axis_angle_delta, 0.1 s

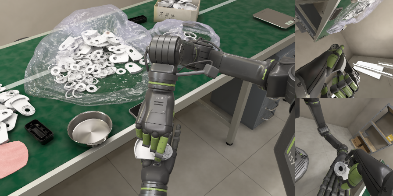R 394 -47 216, 1 3 -100, 9 100 3, 38, tips 15 10 114, 15 84 115, 6 43 74, -10 41 66, -22 39 60. L 424 -81 258, 11 -47 88, 15 88 45, 28, tips 56 -104 74, 26 -139 102, 5 -153 102, -17 -144 97, -40 -123 85. Camera 381 359 725, 8 -75 -66, -99 -11 0

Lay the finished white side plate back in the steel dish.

right position: 0.0 0.0 0.0; gripper: 3.9; thumb: 0.0 -0.1 0.0; index: 0.0 0.0 0.0; middle: 0.0 0.0 0.0; little: 0.0 0.0 0.0
left position: 0.0 0.0 0.0; gripper: 2.8; thumb: 0.1 0.0 0.0; index: 0.0 -0.4 -0.5; middle: 0.0 0.0 0.0; ring: 0.0 0.0 0.0; little: 0.0 0.0 0.0
